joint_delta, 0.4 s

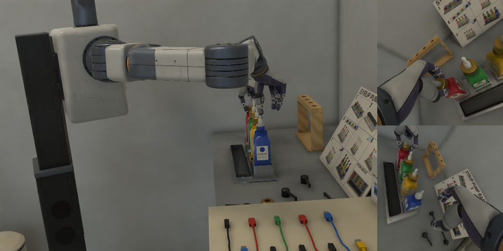R joints 86 57 -89 114 64 -60 41, 554 -189 259, 0 0 -100, 93 38 0, 60, tips 15 9 124, 24 85 125, 6 85 126, -10 40 66, -21 39 59. L joints 78 36 -87 85 60 -53 34, 668 134 186, 1 1 -100, -93 38 0, 29, tips 20 -25 124, 25 -68 125, 5 -71 125, -10 -43 56, -22 -42 51. Torso joints 730. Base. Camera -142 -1372 587, 32 91 -26, 93 -36 -9

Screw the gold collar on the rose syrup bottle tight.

R417610468495596662200503t500499500i500502500m500501500r500500500l500500499 L503501502500507499491522t496512500i499487500m500489500r500502504l500501504 B500500500
